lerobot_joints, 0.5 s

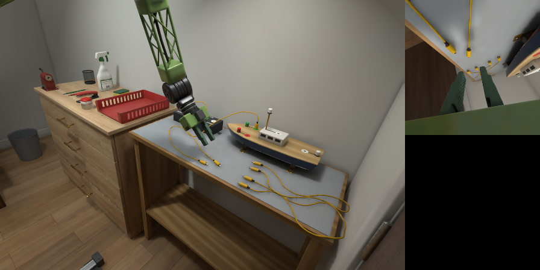R joints -8 56 106 -91 39 -16, 917 -33 936, 34 -58 -74, 92 37 13, 31. Torso joints 816. Base. Camera 550 -621 1345, 43 77 -48, 88 -46 6
{"j1.pos": -7.9, "j2.pos": 56.3, "j3.pos": 106.0, "j4.pos": -91.5, "j5.pos": 38.5, "j6.pos": -15.8, "grip.pos": 30, "t1.pos": 815.6, "forward.pos": 0.0, "left.pos": 0.0, "turn_left.pos": 0.0}

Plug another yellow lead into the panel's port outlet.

{"j1.pos": -8.3, "j2.pos": 58.7, "j3.pos": 108.7, "j4.pos": -95.8, "j5.pos": 42.1, "j6.pos": -17.5, "grip.pos": 30, "t1.pos": 815.7, "forward.pos": 0.1, "left.pos": 0.1, "turn_left.pos": 0.0}
